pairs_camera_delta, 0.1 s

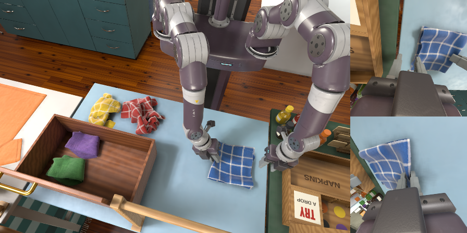R 166 176 889, 46 60 66, -84 7 53, 13. L 353 188 814, -11 52 84, -96 -28 5, 36. Base. Camera 1657, 1 -55 -84

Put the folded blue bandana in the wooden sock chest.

R: position x=+1 y=+1 z=+1 rotation rx=-0.3 ry=+0.3 rz=-0.2 grip=-5 | L: position x=+0 y=+0 z=+0 | base forward=+0 left=+0 turn_left=+0.0
